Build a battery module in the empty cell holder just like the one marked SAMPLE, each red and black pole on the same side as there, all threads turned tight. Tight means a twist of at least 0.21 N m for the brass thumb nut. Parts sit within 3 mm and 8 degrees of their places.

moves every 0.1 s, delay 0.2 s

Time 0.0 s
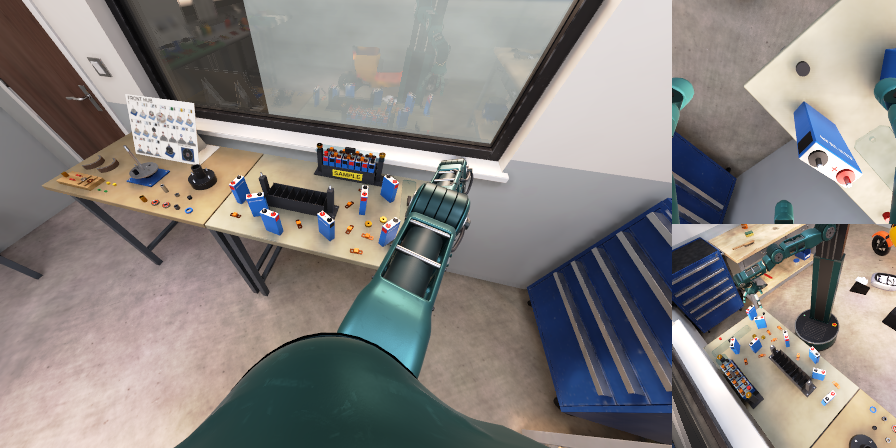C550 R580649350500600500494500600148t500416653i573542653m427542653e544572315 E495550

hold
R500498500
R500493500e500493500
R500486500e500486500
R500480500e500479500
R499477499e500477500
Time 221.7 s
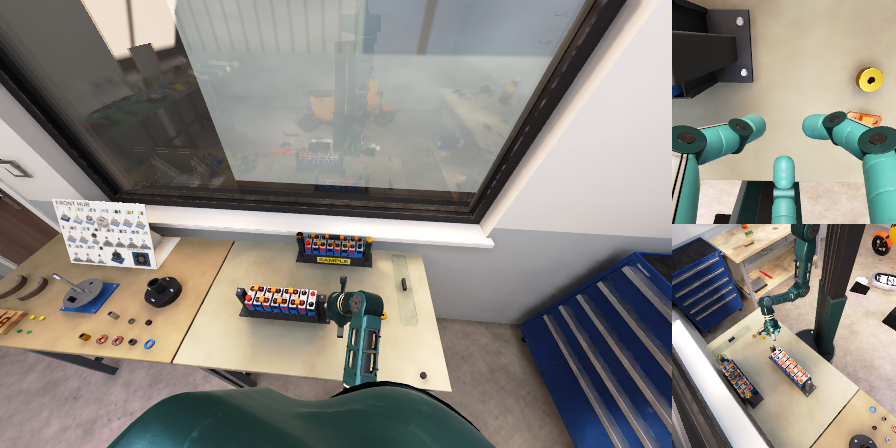C546 R508694321499600504581503441035t500474653i522513652m478513652e508650246 E534546

R539523488502507498500
R528516491502505498500
R517510495502503498500
R507505498
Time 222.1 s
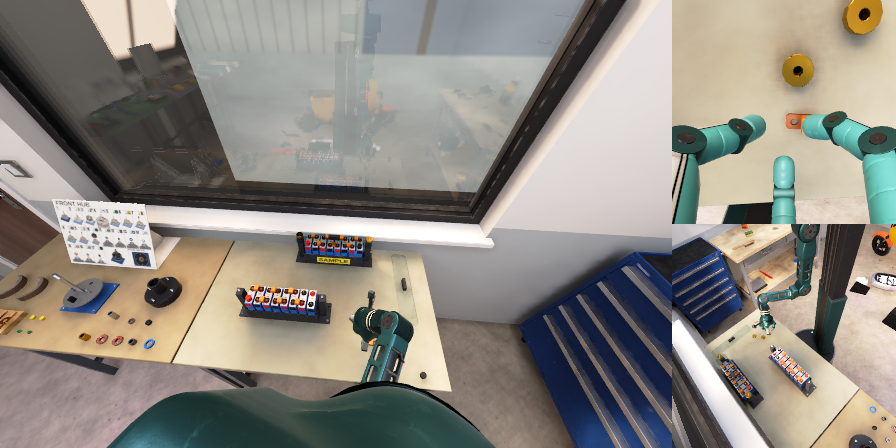C546 R528705315500600507574505433035t500474653i522513652m478513652e508650242 E534546

R502501499500501499500
hold
hold
R500502501
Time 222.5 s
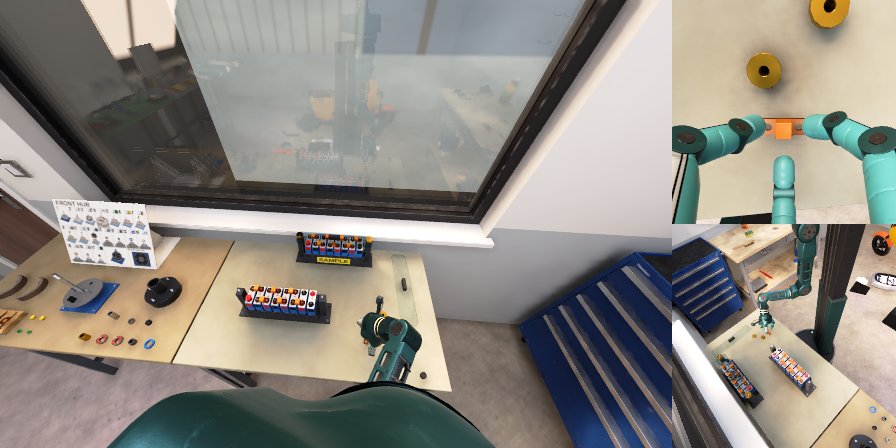C546 R533708314502600509572505431035t500474653i522513652m478513652e508650241 E534546

R500505500
R500508500
R499511500
R500512500
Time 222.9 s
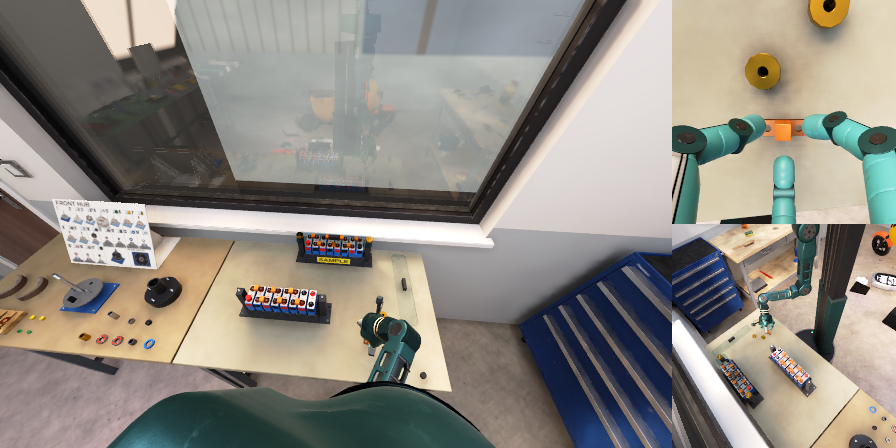C546 R533709314502600509572504430035t500474653i522513652m478513652e508650241 E534546

R500511500
R500508500
R500505500
R500502500
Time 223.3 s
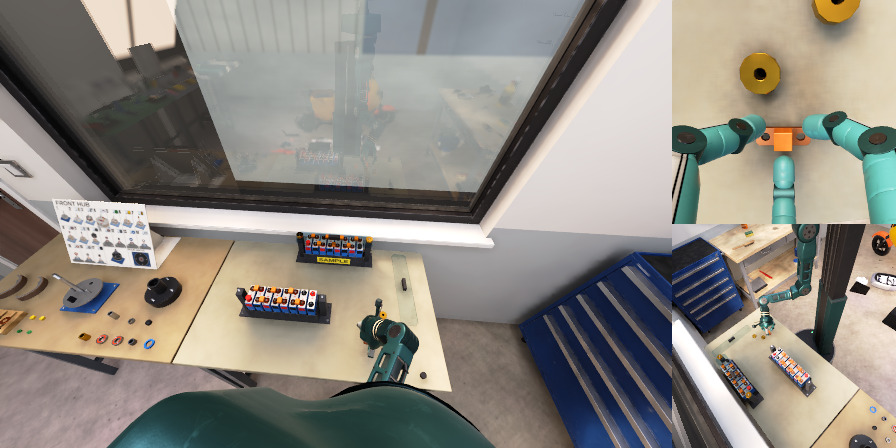C546 R533714314502600509572504430035t500474653i522513652m478513652e508650242 E534546

hold
Rt500503500i498499500m502499500
Rt500505500i496498500m504498500
R500501500t500505500
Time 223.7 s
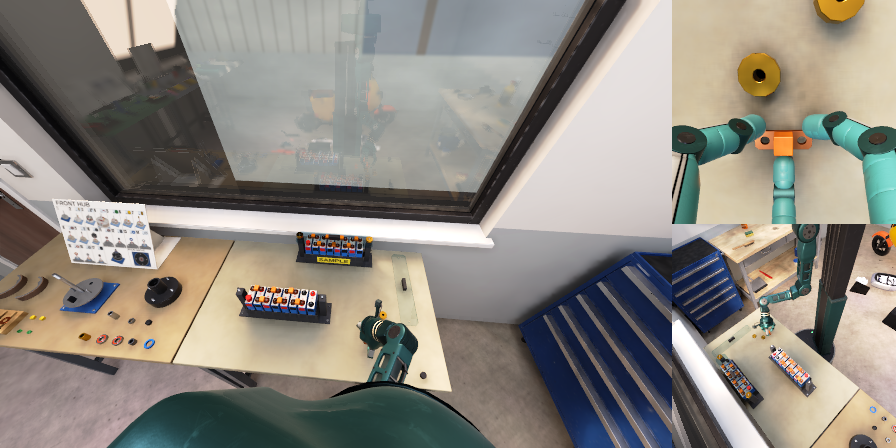C546 R533715314502600509572504430034t500474653i522513652m478513652e508650242 E534546

Rt500505500i496498500m504498500
Rt500505500i496498500m504498500
Rt500505500i496498500
Rt500505500i496498500m504498500
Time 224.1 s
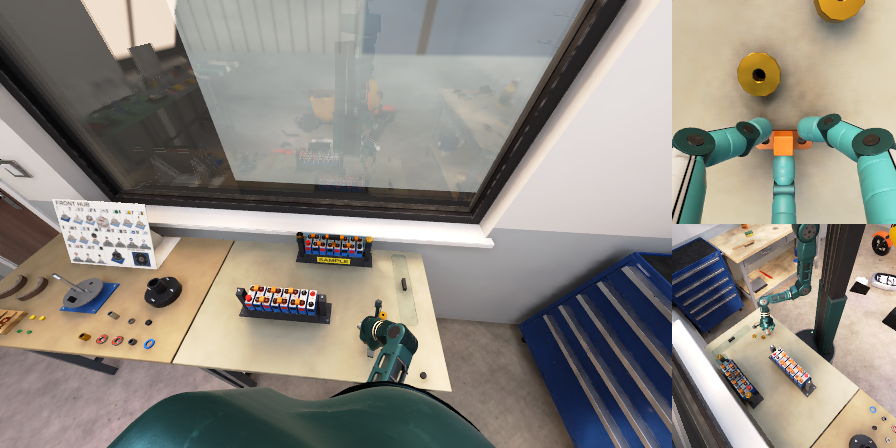C546 R533715314502600509572504430024t500481653i518511652m482510652e508651242 E534546

Rt500506500i500500499m499500500
Rt500503498i496498498m504498498
Rt500506496i492496496m508495496
Rt500507495i488494494m513493494
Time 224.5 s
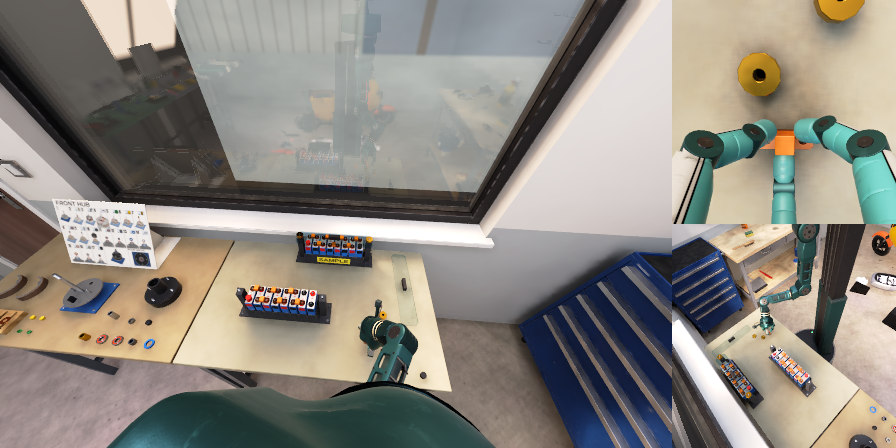C546 R533715314502600509572504430019t500485654i516509652m483510653e508650242 E534546

Ri489494495
Ri490495495m511494495
Ri490495495
Ri490495495
R500499500i490495495
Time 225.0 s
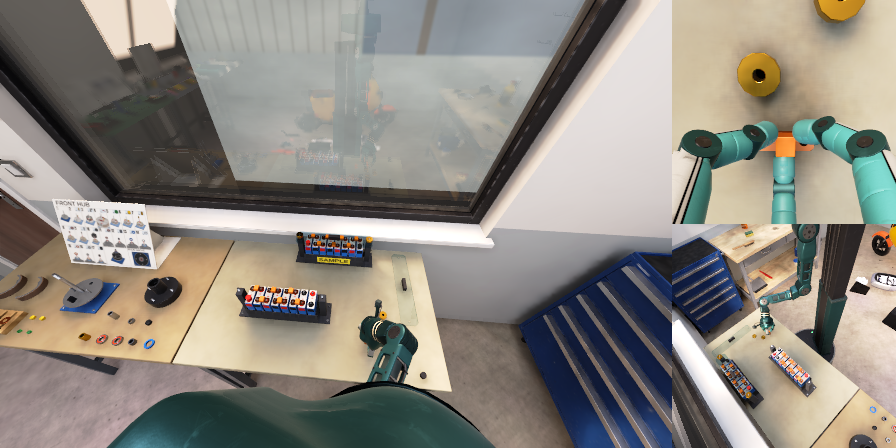C546 R533715314502600509572504430017t500485652i515509652m484509652e508650242 E534546

R500496500
R499491501i490496495m511494495
R496482506500499501500i490496495
R491475512500498501500i490496495
R484470521500497501500i490496495
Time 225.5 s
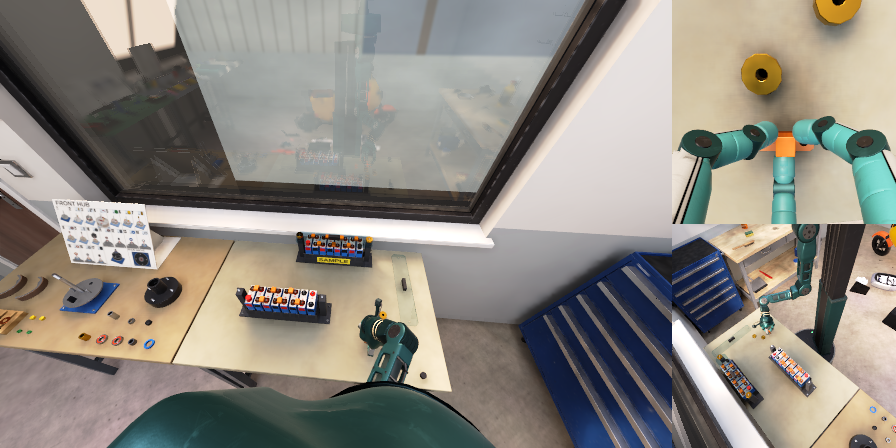C546 R532713314502600509572504431017t500485652i515509652m484510652e508650241 E534546

R476468528500496501500i490496495
R470467533501496501500i490496495
R466467535502496501500i489496495
R465467535503497501500i489497495m512494494
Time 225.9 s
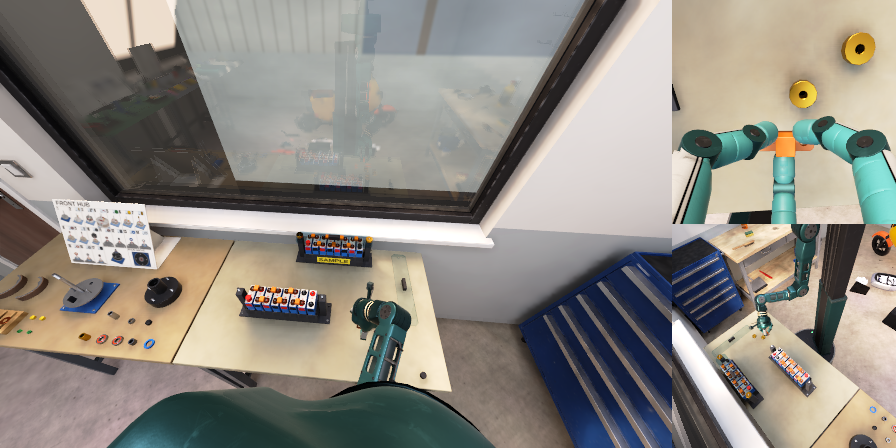C546 R524699324501600509575505434017t500485652i515509652m484510652e510650246 E534546

R465468534504498500500i489497495
R465471530504498500500i489497495
R467475526504499501500i489497495m512494495
R469479521i489497495m512494495
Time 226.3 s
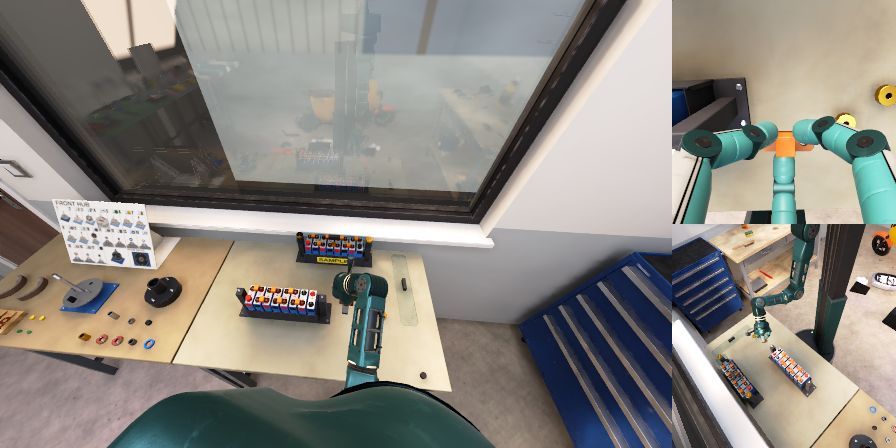C546 R509685340501599514578508438017t500485652i515509652m484509652e510649258 E534546

R471484516502500501500i489497495
R473490511i489497495m512494494
R473495507i489497495m512494494
R473501502500499500500t500506497i489497495m512494494
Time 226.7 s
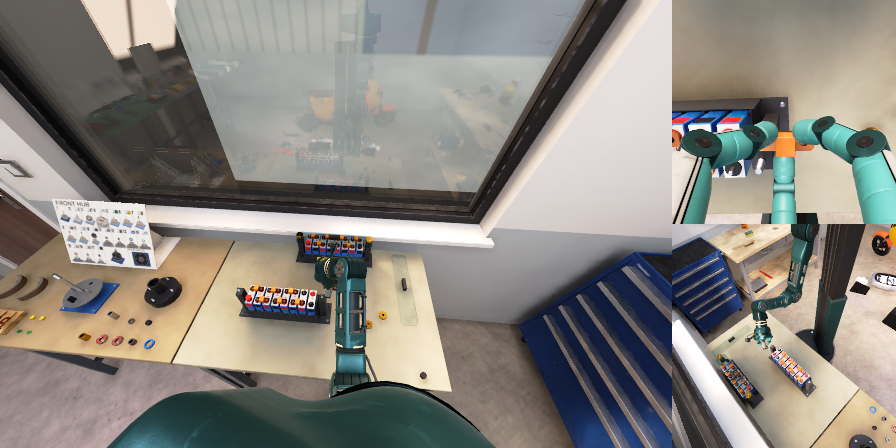C546 R497677348500599517578511438017t500485652i515509652m484509652e508646266 E534546

R473505499499499499500i489498495
R475508496498499499500i489498495
R477508494498499499500i489498495
R483507494498499499500i489498495
